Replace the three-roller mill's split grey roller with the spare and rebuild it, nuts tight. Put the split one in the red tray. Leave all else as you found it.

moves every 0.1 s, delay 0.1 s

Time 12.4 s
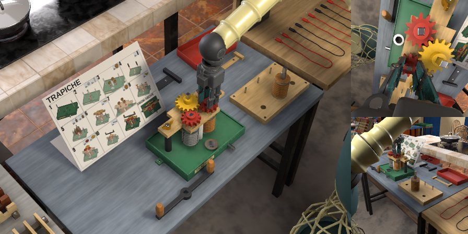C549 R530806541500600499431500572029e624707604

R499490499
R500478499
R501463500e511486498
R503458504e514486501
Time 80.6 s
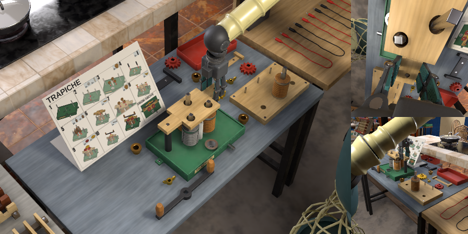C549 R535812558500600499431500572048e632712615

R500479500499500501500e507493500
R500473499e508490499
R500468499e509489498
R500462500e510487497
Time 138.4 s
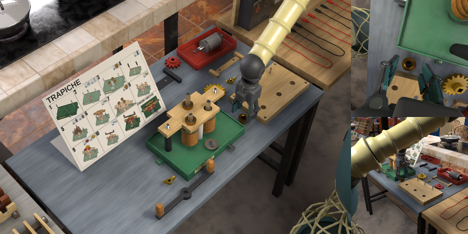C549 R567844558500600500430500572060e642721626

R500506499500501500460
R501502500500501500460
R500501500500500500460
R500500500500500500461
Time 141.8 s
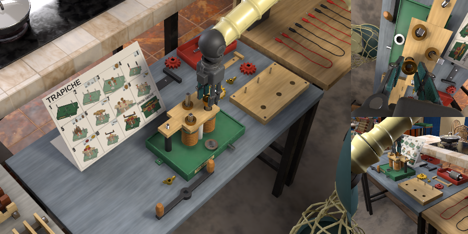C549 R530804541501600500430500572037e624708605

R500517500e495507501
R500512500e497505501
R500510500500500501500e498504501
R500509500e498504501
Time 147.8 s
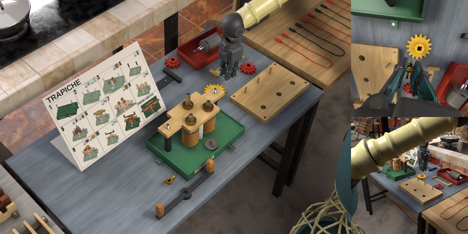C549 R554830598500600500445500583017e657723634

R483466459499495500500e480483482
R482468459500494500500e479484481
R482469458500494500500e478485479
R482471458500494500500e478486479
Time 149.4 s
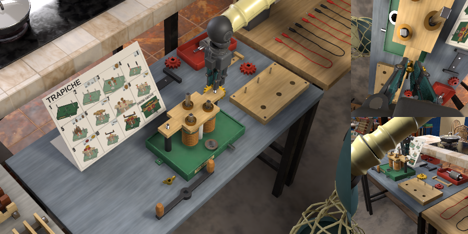C549 R538805560501600500431500572017e637710617

R500505500
R500505500
R500505500
R500505499
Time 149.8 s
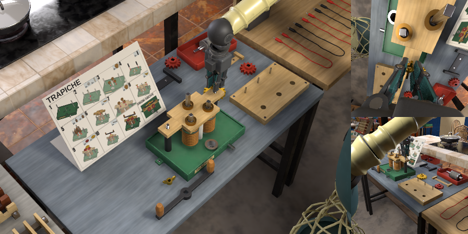C549 R538808560500600500431500572017e637711617

R500505499
R500506499
R499507500
R500505500
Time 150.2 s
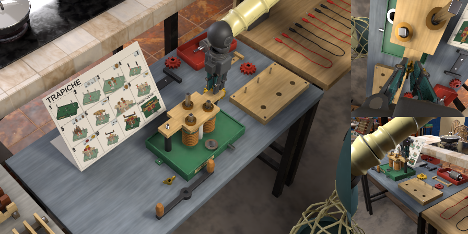C549 R538810560500600500431500572017e636712617

R499503499
hold
hold
R499500500
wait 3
R500500500500500500500
hold
hold
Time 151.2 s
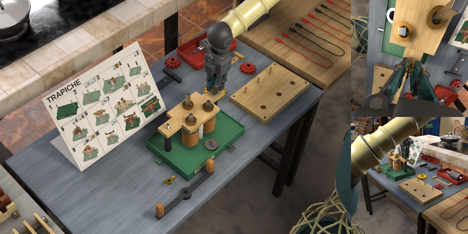C549 R538811560500600500431500572017e636712617

hold
R500500500500500500540
R500500500500500500540
R500500499500500500538
hold
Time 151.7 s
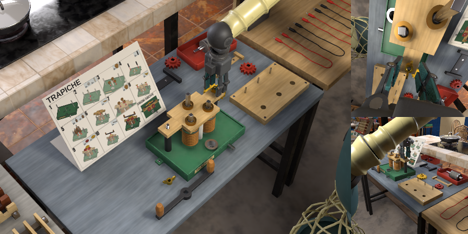C549 R538811561500600500431500572055e636712617

hold
hold
R499499501500501500500
R498498502500505500500
R497497503500508500500
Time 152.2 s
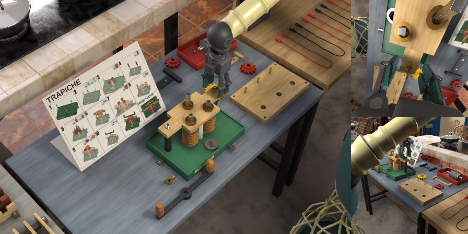C549 R538811561500600500431500572060e636712617

R497496504500509500500
R498495504500510500500
R499497502500510500500
R500499500500510500500e501498499
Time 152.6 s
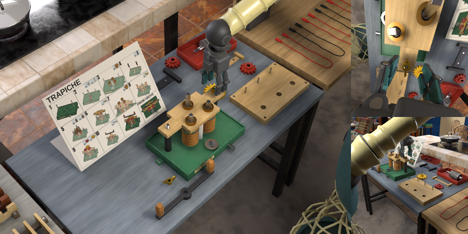C549 R537809562500600500442500581060e636710616

R501500500500510500500
R499500500500509500500
R492499498500509500500
R484500497500510500500
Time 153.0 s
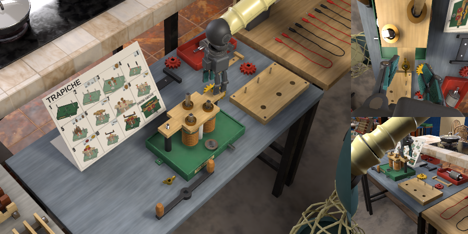C549 R537809563500600500454500589060e636708615

R481501497500510500500
R481500500500509500500e487503492
R479499511e489508497
R481500522e495509503
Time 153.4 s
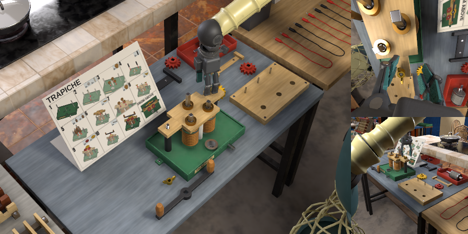C549 R529809562500600500468500595060e630709611

R497501529e508506511
R514500529e521501517
R528499524e529496518
R536499515e532493517
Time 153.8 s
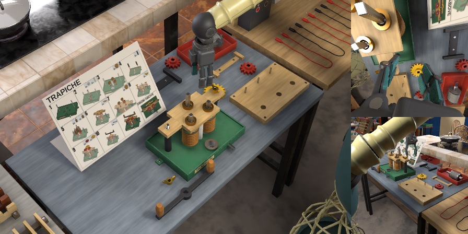C549 R527809573500600499469501595060e633711615

R538500505e531491514
R535500495e524490508
R524500480e510491500
R509500470e494493491
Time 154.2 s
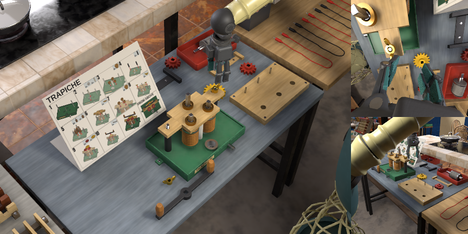C549 R543809576499600500469500595060e646708620

R489500469e479497485
R474500474e470502483
R465500482e468506483
R462501491e470510485
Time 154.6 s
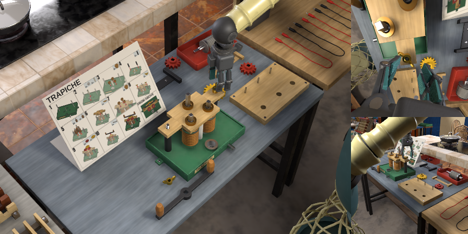C549 R540809564500600500469500595059e639706615

R465501504e478512491
R473500516e487511498
R489499527e502508508
R506500531e516503515
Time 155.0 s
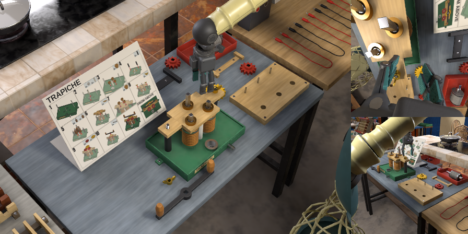C549 R525810565501600500469501595061e629711611

R522500528e526498518
R533499519e531494518
R539499510e532492516
R537500501e528491511
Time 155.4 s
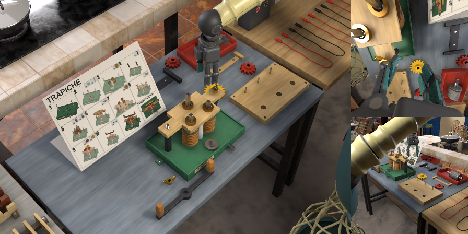C549 R533810576500600500469500595060e638710618

R528500486e516491503
R517500473e502492495
R497500469e485495487
R480500471e473500483
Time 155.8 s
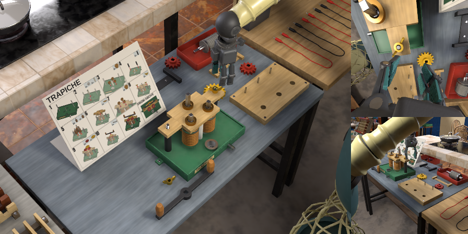C549 R545810571499600500469500595059e646706620

R468500478e468504482
R463500487e469508484
R463500498e473511488
R468501509e481512494
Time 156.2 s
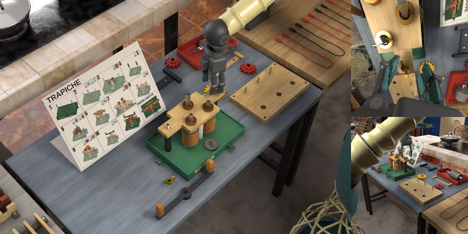C549 R533810562500600500469500595060e633708612

R482500523e496509504
R498500532e510507513
R516500530e523500517
R530500522e530495518
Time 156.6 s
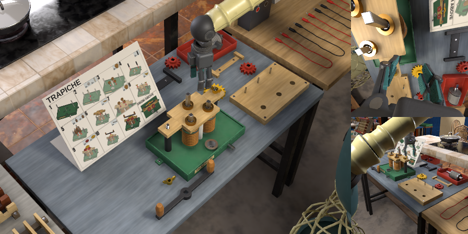C549 R525810570501600500469501595061e630712613

R537499513e533492517
R538500505e530492514
R532500492e521491507
R523500479e509491499
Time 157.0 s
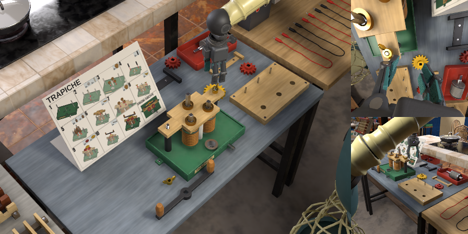C549 R540810577499600500469500595060e644709620

R505500470e492493490
R487500469e477497484
R472500475e470503483
R465500483e469507484
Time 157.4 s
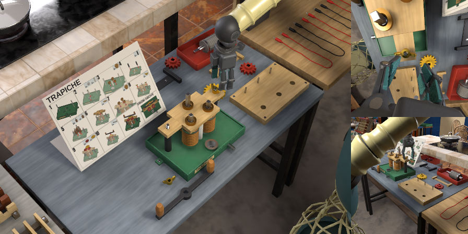C549 R543810566500600500469500595059e642706617

R462500493e471510486
R465500503e477511490
R476500518e490510499
R490500530e504508509
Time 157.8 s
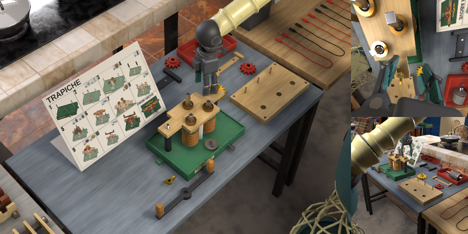C549 R527810563501600500469500595060e629710611

R509500531e517503516
R523500525e526498518
R523499515501496501500e523498515
R517499508501491500500e516500511
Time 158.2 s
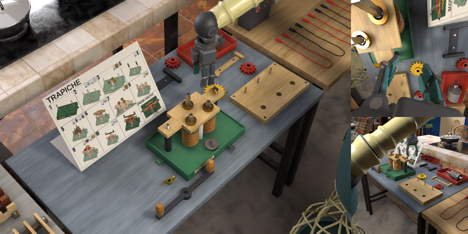C549 R529810574500600500469500595060e635712616

R513501504500490499500
R513501503500490499500
R513500500500490500500
R512499497500491500500
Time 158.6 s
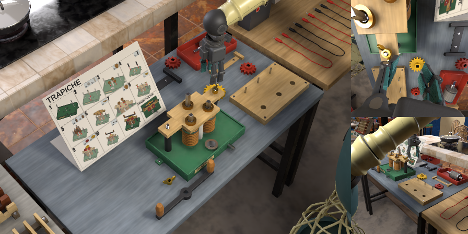C549 R535810577500600500457500591060e641712620

R512500495500491500500
R511500493500490500500
R506500489500490499500
R501500486500491499500e495503499
